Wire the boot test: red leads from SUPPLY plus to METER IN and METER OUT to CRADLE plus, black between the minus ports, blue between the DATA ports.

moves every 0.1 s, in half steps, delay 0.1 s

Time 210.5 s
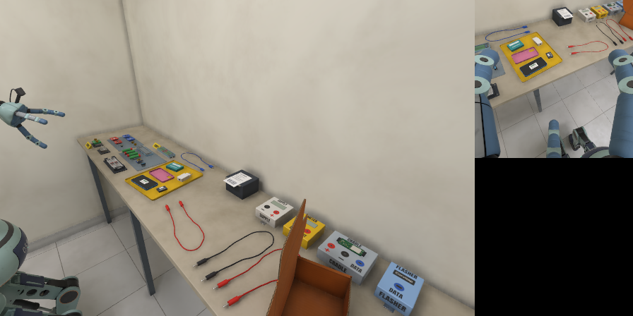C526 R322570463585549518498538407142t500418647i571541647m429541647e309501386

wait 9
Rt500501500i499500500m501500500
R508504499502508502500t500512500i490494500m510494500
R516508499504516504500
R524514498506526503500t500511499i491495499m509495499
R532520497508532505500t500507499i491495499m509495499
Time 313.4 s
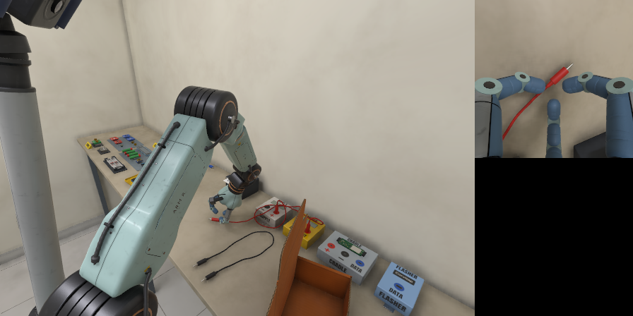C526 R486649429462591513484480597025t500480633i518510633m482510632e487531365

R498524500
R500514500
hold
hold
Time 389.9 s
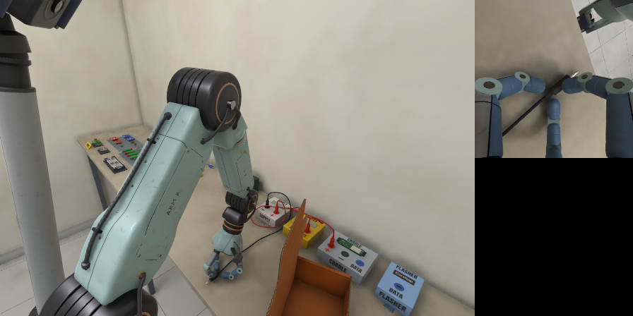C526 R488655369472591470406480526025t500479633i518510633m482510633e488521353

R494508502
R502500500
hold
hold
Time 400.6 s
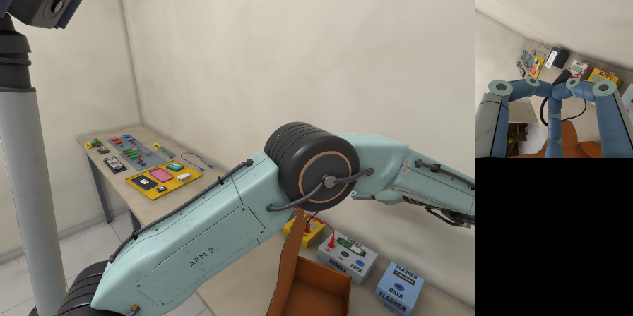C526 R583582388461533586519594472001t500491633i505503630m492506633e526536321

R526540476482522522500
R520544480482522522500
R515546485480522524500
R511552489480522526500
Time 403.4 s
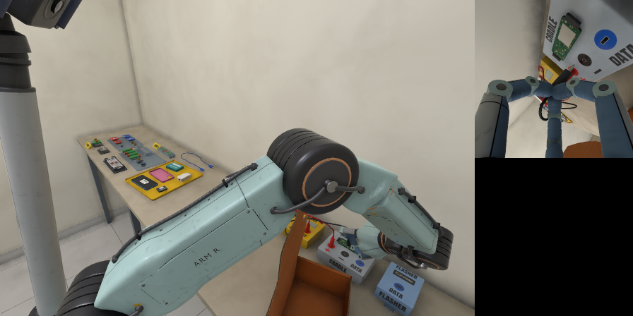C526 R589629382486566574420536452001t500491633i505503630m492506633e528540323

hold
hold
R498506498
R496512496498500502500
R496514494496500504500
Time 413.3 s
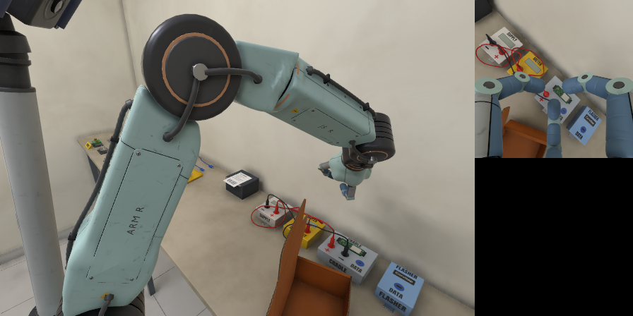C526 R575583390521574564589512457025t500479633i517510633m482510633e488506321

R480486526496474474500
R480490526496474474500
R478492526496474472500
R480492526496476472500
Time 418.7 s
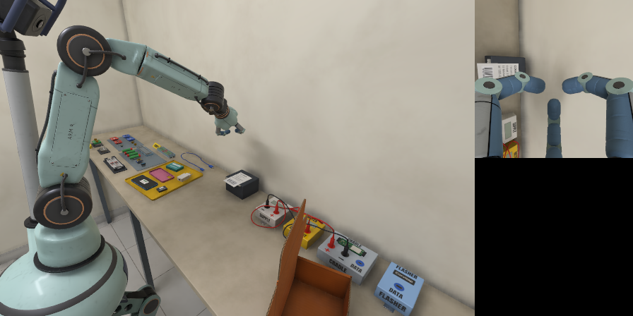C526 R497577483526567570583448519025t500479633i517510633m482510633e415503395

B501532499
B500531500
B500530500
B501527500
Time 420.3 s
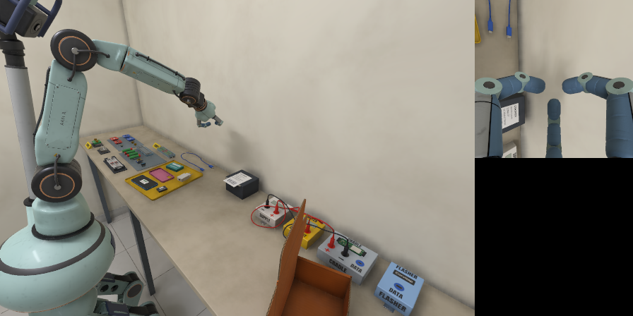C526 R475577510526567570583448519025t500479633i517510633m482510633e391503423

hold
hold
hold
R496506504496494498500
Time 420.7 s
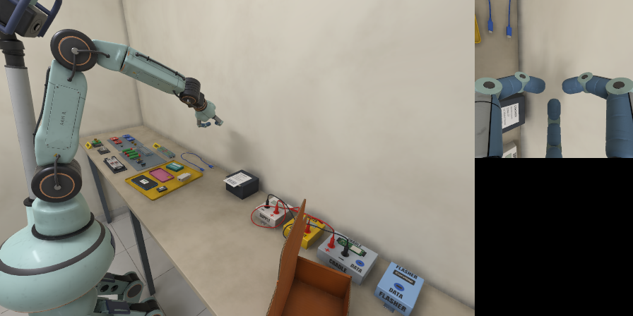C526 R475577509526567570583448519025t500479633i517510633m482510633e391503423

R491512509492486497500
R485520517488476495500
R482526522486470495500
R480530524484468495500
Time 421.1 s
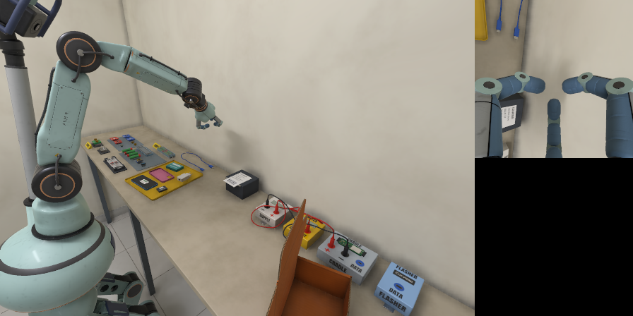C526 R472581512519571568578447533025t500479633i517510633m482510633e393504425

R478530524484468495500
R476530524484468495500
R476532524482468495500
R476534526481468494500
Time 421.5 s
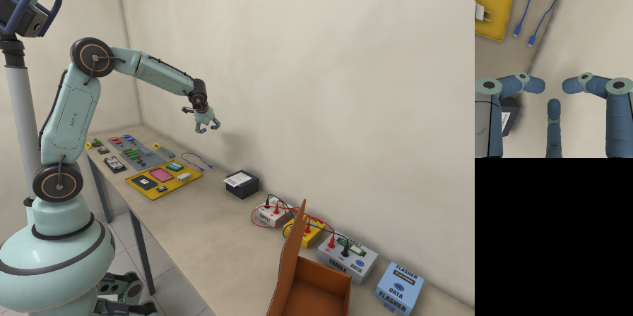C526 R467587517506579561565451558025t500479633i517510633m482510633e398507430

R476534528483468493500
R474534528484468495500
R474534526484470495500
R474536526481468494500
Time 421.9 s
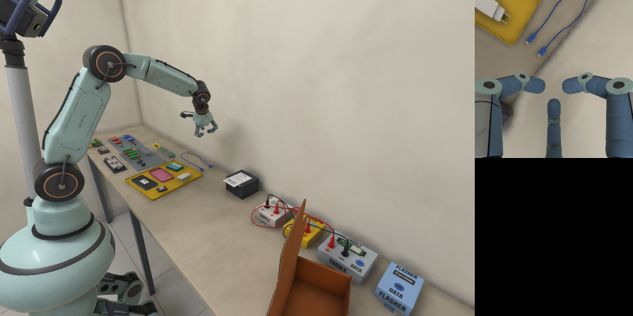C526 R461595523496587550547457577025t500479633i517510633m482510633e403512437

R474534528481468494500
R474534528484470495500
R474534526483470493500
R474534526481470494500
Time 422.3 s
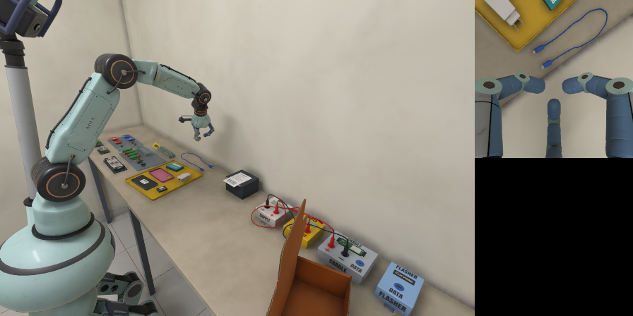C526 R456603528490593536525468591025t500479633i517510633m482510633e406517445

R472534528481470494500
R472536528481470492500
R474536528481470492500
R474536526481470492500
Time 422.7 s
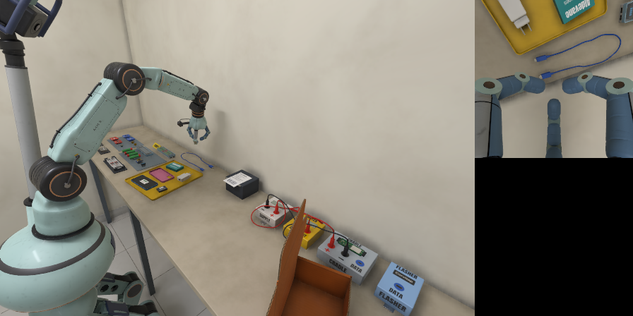C526 R450610534490598519502481598025t500479633i517510633m482510633e407524455

R476538526481470490500
R478538526481470490500
R480538524481472490500
R486540521481472490500
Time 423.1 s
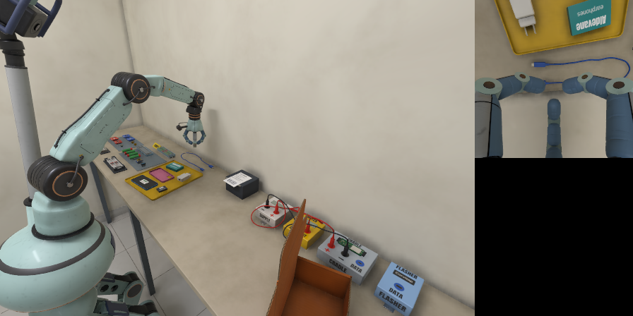C526 R446619539494600503478496598025t500479633i517510633m482510633e406533465

R490542521481472488500
R494544519481472488500
R497544516483472487500
R501542516483472487500
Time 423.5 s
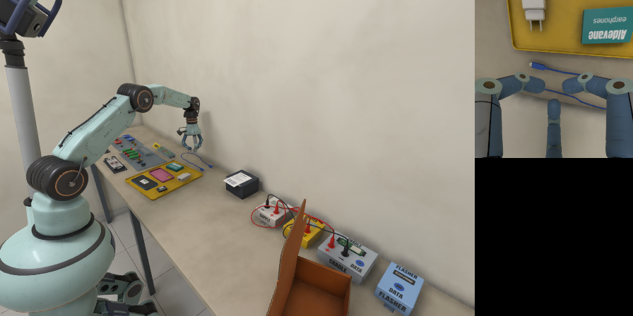C526 R444628543504599488459513590025t500479633i517510633m482510633e405544475

R505540514483472487500
R507540509483474487500
R507534507485478489500
R504526506489484491500
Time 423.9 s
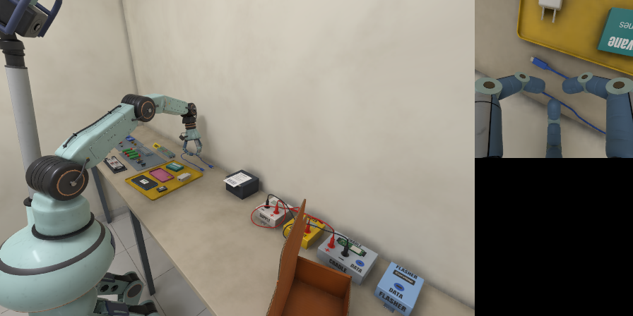C526 R445635546515596478445527579025t500479633i517510633m482510633e402556482

R502518506494490495500
hold
R502502500500498498500
hold
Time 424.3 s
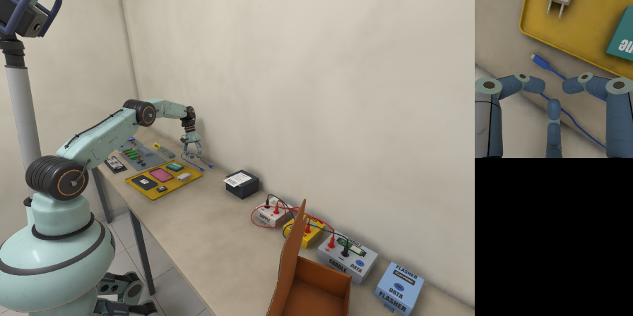C526 R446639547522594474440534572025t500479633i517510633m482510633e401562485

R500500498500500500500
hold
hold
R511520489t500503499i498499499m502499499
R522538478500502500500t500505497i495497497m505497497
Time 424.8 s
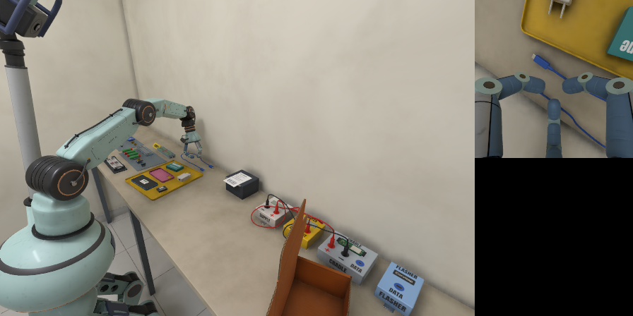C526 R447639546522594474439534572025t500479633i517510633m482510633e401561485

R528548472t500502499i498499499m502499499
R528552474500502500500t500502499i497498498m503498498
R517544483t500499501i501500501m500500501
R505532494t500501499i498499499m502498499
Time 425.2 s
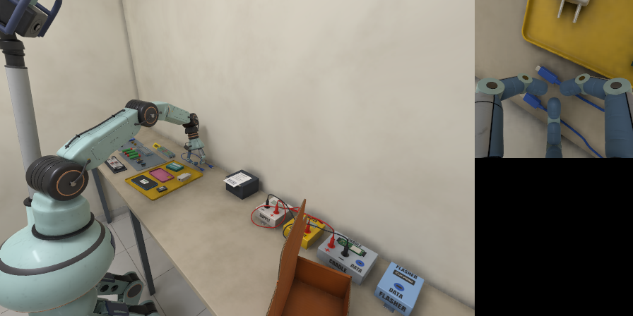C526 R452649541522594473440534573018t500483631i514508631m486509631e405562484

R500516500t500499501i501501502m498501502
hold
R500500500i502501502
hold
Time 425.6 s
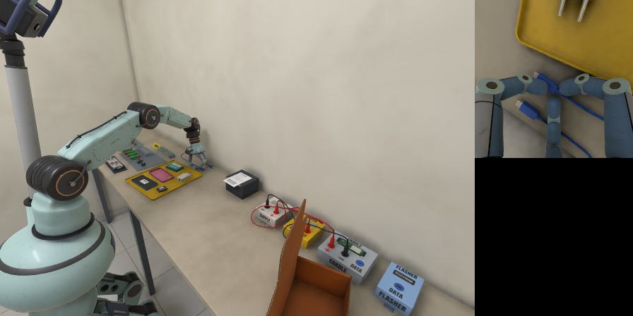C526 R453654540522594473440534573019t500482632i515509632m485509632e405564484

R500500500500498500500
R498504502500490500500
R496508502500482500500
R498508500
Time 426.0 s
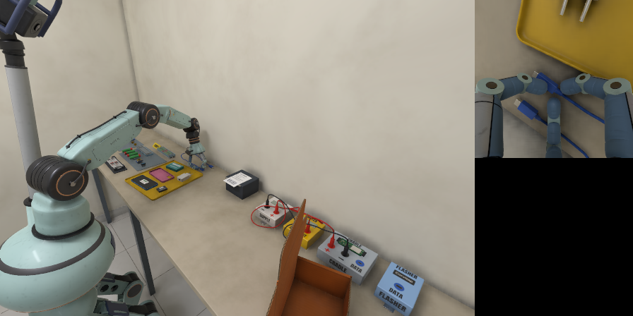C526 R453654541523594475437534569020t500482632i515509632m484509633e405563484

R502510500500496500500
R500500498500500500500
Rt500500501
hold
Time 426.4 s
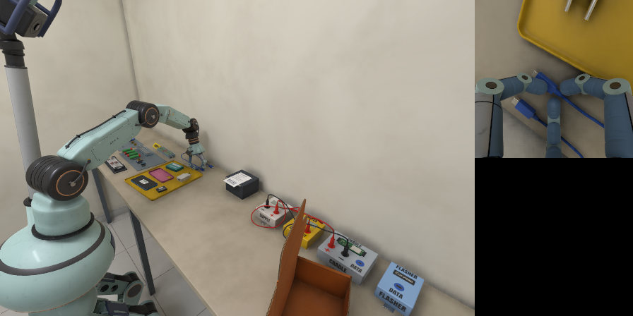C526 R453654540524594475434534567020t500482632i515509632m484509632e405562484

hold
Ri502500501
hold
R498502500500498500500t500501499i499499499m502499499
Rt500503498i496497497m504498497
R498504500t500505498i495497497m506497497
R500506500t500505498i495497497m506497497
R500506500t500503500i497498499m503498499
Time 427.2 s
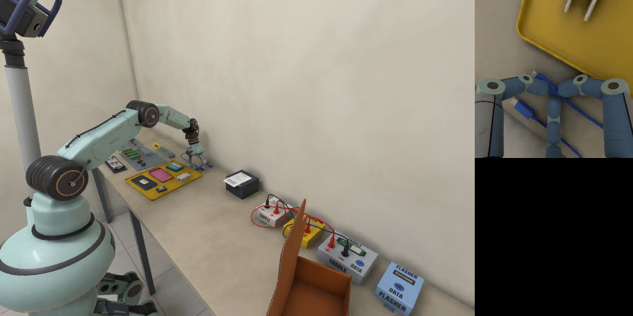C526 R452655540524594475434534567013t500484631i512507630m487507630e405562484

R500508500t500503499i497498498m504498498
Rt500502500
R500508500t500502500i497498499m504498498
R500508500
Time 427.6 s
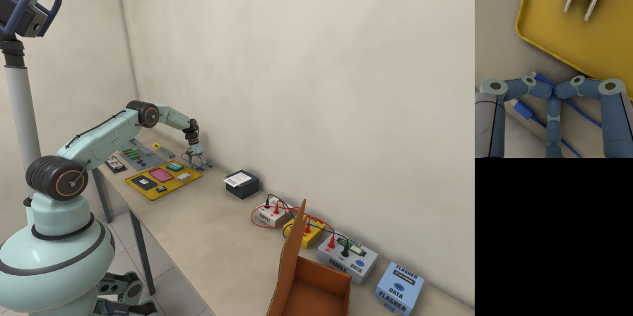C526 R452655540524594475434534567008t500488628i510505629m489506630e405562484

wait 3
R500504500
R500500500t500502502i495498498m505498498
R500498500i495498497m505498497
R500496500t500502501
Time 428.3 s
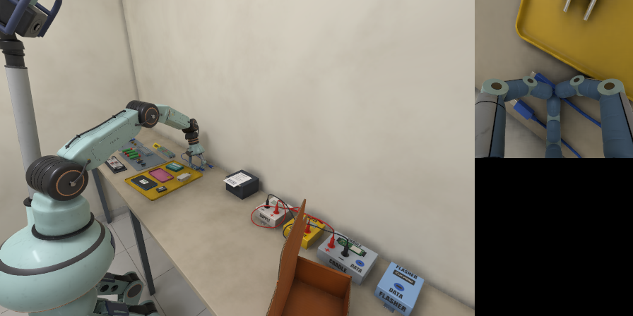C526 R452655541524594475434534567006t500489629i510505631m490506631e405562484

R500496500i496498497m505498497
R500494500t500500501i497499498m503498498
R500492500
R500490500
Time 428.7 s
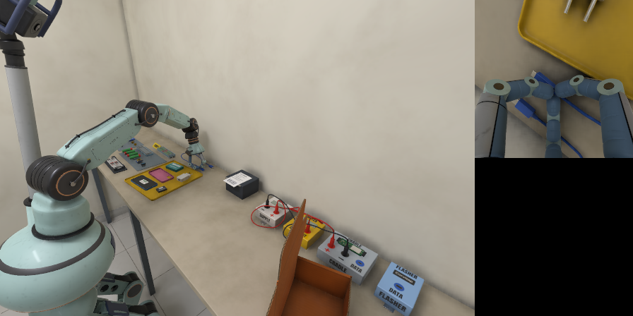C526 R452654540524594475434534567005t500491629i510505631m490505631e405562484

R500490500t500501501i496498498m504498498
R500492500
R500490500m504499498
R500488500t500501499i496499498
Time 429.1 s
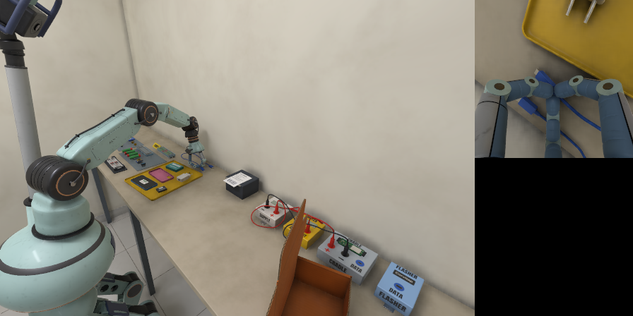C526 R452652540524594475434534567004t500490631i509504631m490504631e405560483

R500484500t500502499i495498498m505499498
R500478500
R500468500
R500464500t500502499m505498497
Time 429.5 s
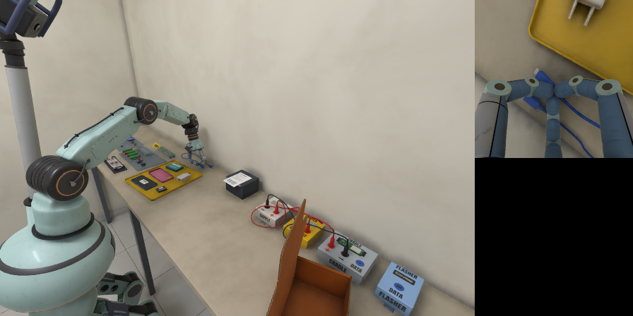C526 R452648540524594475434534567003t500491630i509504631m490504632e404558483

R500476500t500502500i495498497m505498497
hold
hold
Rm506498497
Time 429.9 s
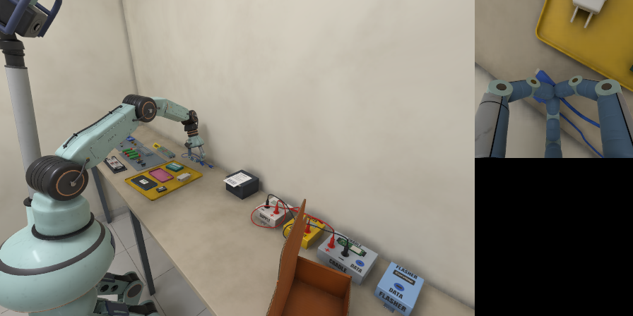C526 R452643540524594475434534567002t500492630i509504632m491504632e404556482

R500500500502498500500i494497497
R502498500504500506500
R504496500509502513500t500502499i494497496
R504496500516502521500m506498496
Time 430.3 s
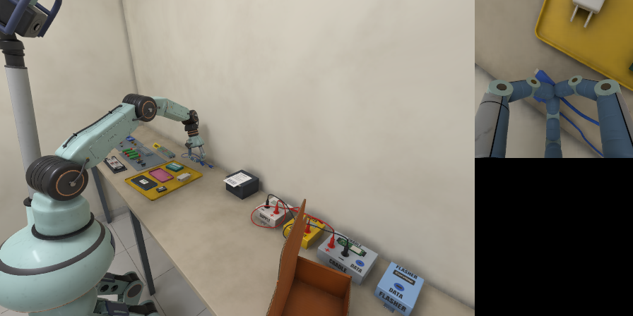C526 R452643540521595478433531568002t500492631i508504633m491504632e404555481

R504492498520502524500
R506490496520502526500i493497495
R506492496522502528500i494497496
R506492498524502528500
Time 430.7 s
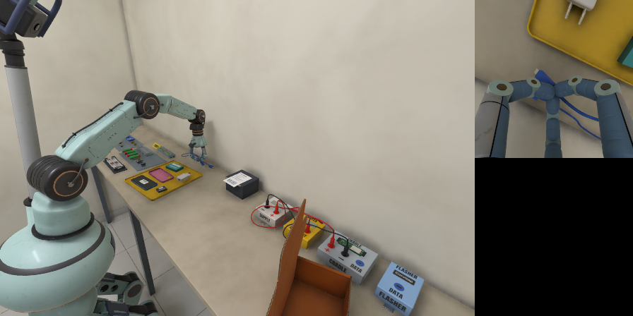C526 R453642540503600492430508571002t500493630i508504633m491504632e409551476

R506492498524504526500i493497495
R508494495524504524500i494497496
R508496495524502524500
R508500495524502524500i493497495
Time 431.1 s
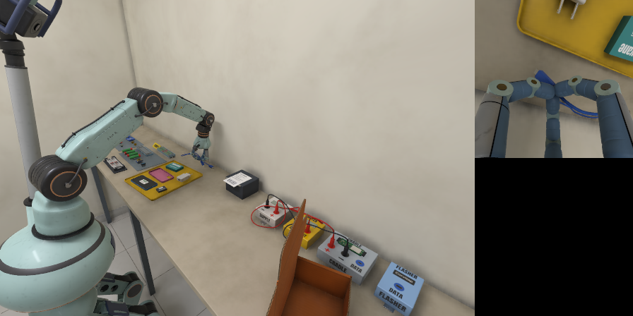C526 R453641540484598510433482572002t500493630i508504633m491504632e415547470

R508504495526504524500i494497496
R506506496526504524500
R506508496528504524500
R506510496528506522500
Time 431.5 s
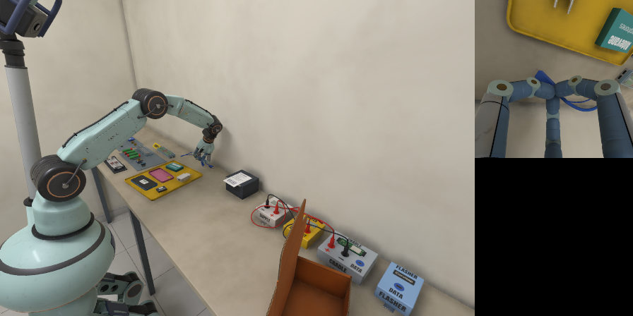C526 R454641540467590529440457567002t500493630i508504633m491504632e421547465

R506510496526506520500t500503499i493497495m507497495
R504510496528506520500t500502500i494497496m506498496
R504510498528506520500
R504508498526506518500
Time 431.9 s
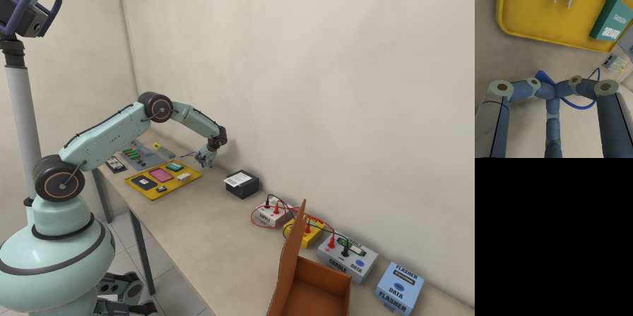C526 R454643539456576548450435558002t500493631i508504633m491504633e427550461

R504508496523506514500t500502499i493497495m507497495
R502504498517504511500
R502504498513502507500
R500502500506502503500
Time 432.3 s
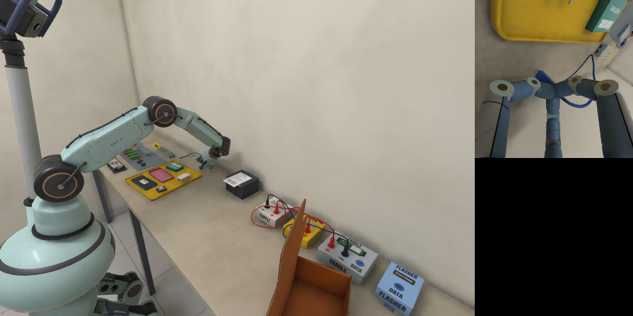C526 R455644539451564560459423549002t500493631i508504633m491504633e431553459

hold
hold
hold
R500502498i494497496m506498496
R498506498t500501500
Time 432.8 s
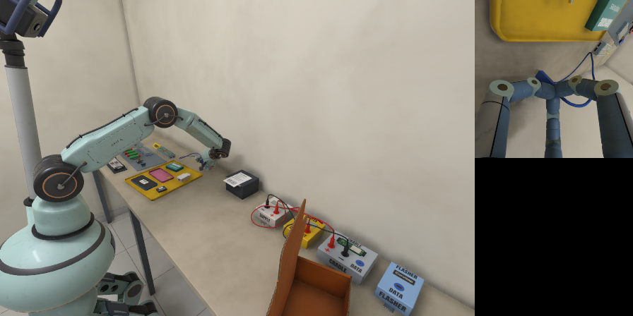C526 R455644539451562561460422548002t500493631i508504633m491504633e432554458

R498510498500500502500i495498497m505498497
R498510500
R500508500m505499497
R500508500
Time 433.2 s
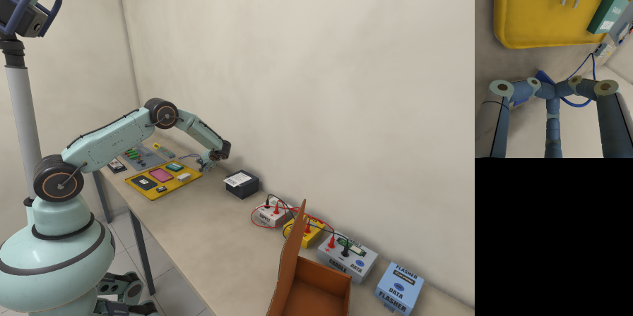C526 R454646539451562561461421548002t500493631i508504633m491504633e432555458

R500510500
R500498500
Rm505497497
hold
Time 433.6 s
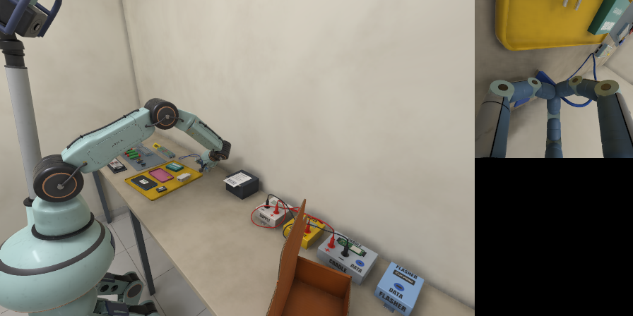C526 R454646539451562561461421548002t500493631i508505633m491505633e432555459

hold
hold
hold
R502502500500500498500m504498497
R504506500
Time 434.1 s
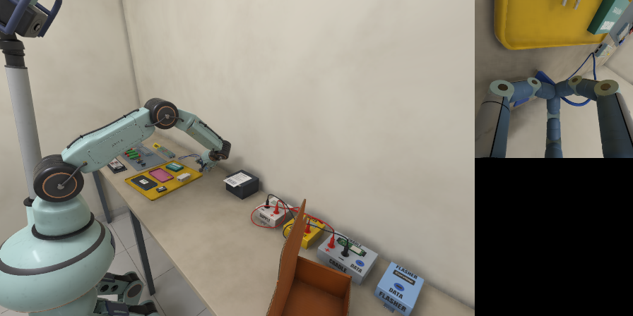C526 R454646539451562561461421548002t500493631i508504633m491505633e432555459

R504506498498500496500
R504504496494500495500m505498497
R504504496487500491500
R504506496483500487500i494497496m506497496
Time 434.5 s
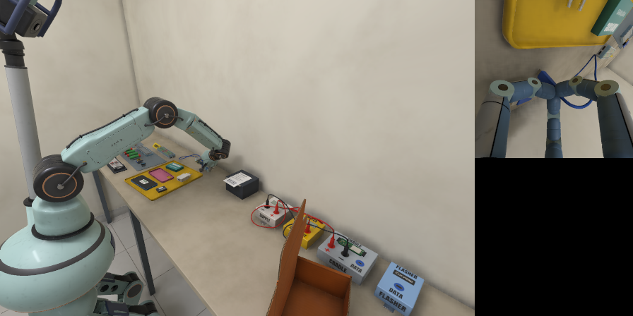C526 R455647538453565559458424550002t500493631i508505633m491505633e432554458

R502506498479500484500
R500504500476500482500
R500504500483500487500
hold
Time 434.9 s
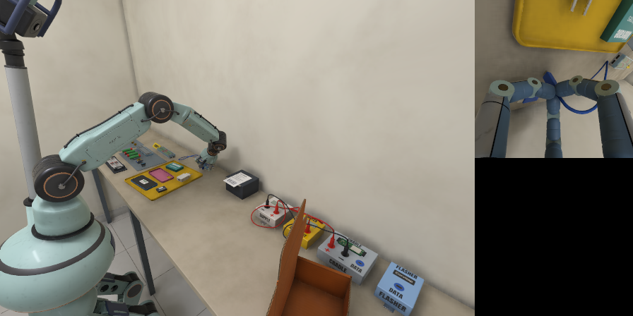C526 R456647537462578549450438560002t500493631i509505633m491505633e428550460

Ri494497496
R500500500500500500500
hold
hold
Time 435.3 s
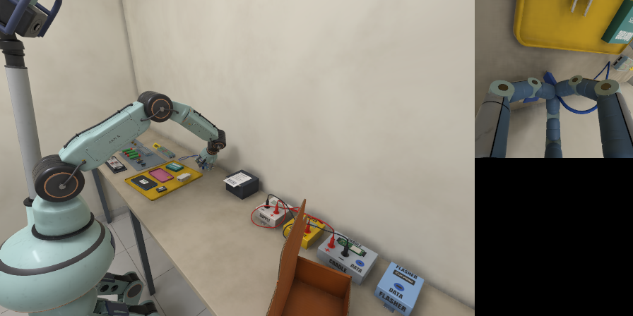C526 R456647537462579548450439561002t500493631i509504633m491504633e427549460

hold
hold
R498504500489500493500i494498497m505498497
R498508502479500486500i495498497
R498506502476500482500
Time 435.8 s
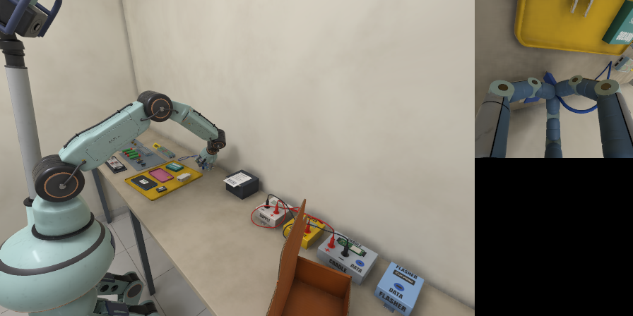C526 R456647537464581546448442563002t500493631i509504633m491504633e426548460

R498506502474500480500i494498497m506498497
R498506502474500480500i494497496
R496504502474500480500
R496504500474500480500
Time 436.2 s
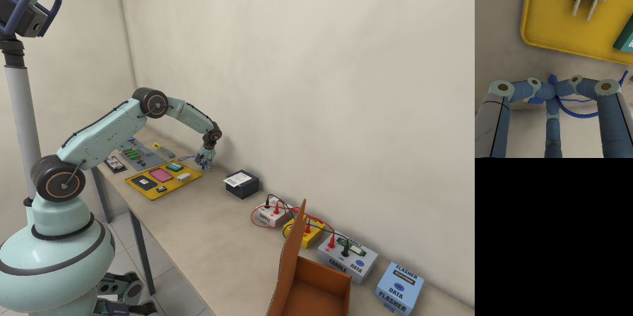C526 R457647537476592530442461572002t500493631i509504633m490504633e422546464

R498506500476500482500
R500506500485500489500t500502499
hold
R500506500498500498500
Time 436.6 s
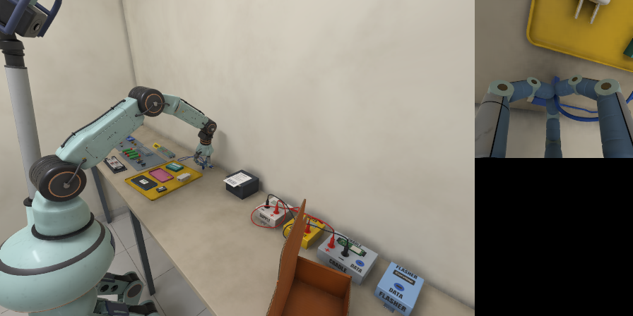C526 R457647536487598516439480576003t500493631i509503633m490504633e418546467

hold
R498506500
Ri492497496m507497496
Rt500504497i490496494m510496494
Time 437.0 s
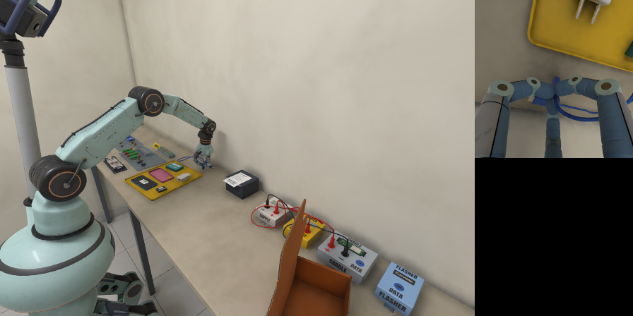C526 R457647536488598515438481576003t500493632i510503633m490504633e417546467

R500504500t500505497
R500500500
R500496500
R500488500
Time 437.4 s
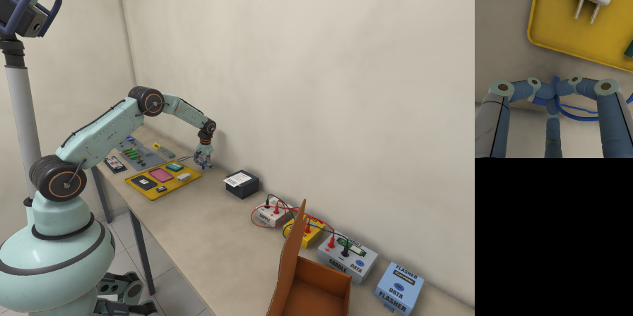C526 R457647536488598515438481576002t500493631i509504633m490504633e417546467

R500480500t500503498i491496494m509496494
R500474500i492497495m507497495
R500472500
R500480500
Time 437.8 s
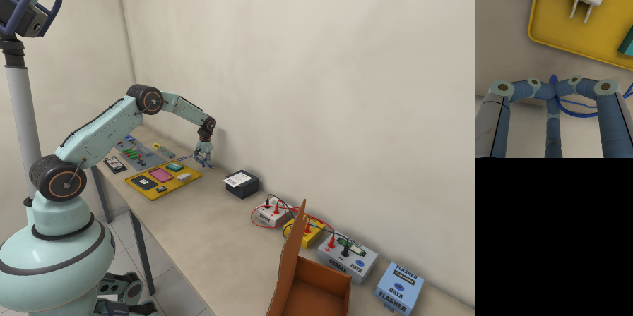C526 R457642536488598515438481576002t500493632i509504633m491504633e417544466

hold
hold
hold
R500478500504504502500
R500452500510508505500
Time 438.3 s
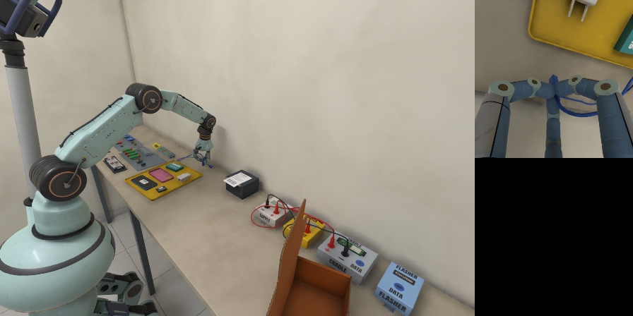C526 R457641536488598515438481576002t500493632i509504633m491504633e416543466

R502422500516512505500
R502402502520514504500
R502390502521514506500
R502392502519514506500
